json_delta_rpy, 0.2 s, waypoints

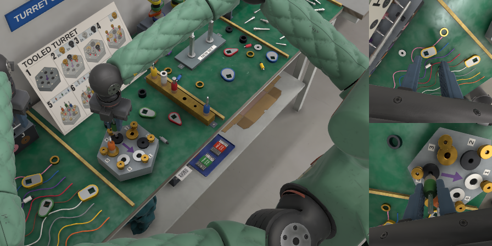R 663 288 130, 0 1 -100, -85 -52 0, 21. L 785 513 232, 0 0 -100, -82 -57 0, 29. Base. Camera -22 643 1198, 42 -40 -82, -67 -74 2

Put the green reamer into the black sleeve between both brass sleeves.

{"right": {"position": {"x": 0.5, "y": -1.2, "z": -6.5}, "grip": 0.00}, "left": {"position": {"x": 0.2, "y": -0.2, "z": -0.1}}, "base": {"forward": 0.1, "left": 0.0, "turn_left": 0.0}}
